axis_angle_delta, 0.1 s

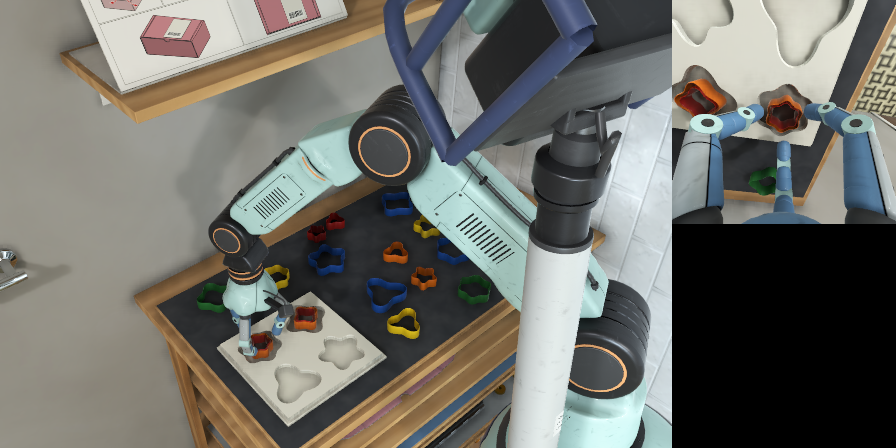R 489 231 919, -2 -1 -100, 35 94 -2, 53, tips 0 -35 146, 30 17 147, -30 17 146. Base. Camera -254 628 1823, 62 -49 -62, -64 -77 -3

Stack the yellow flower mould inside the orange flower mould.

position: 0.8 -0.8 1.1; rotation: 0.00 0.00 1.00 2.0; gripper: 5.8; thumb: 0.0 -0.3 0.0; index: 0.2 0.1 0.0; middle: -0.2 0.2 0.0
base: 0.0 0.0 0.0
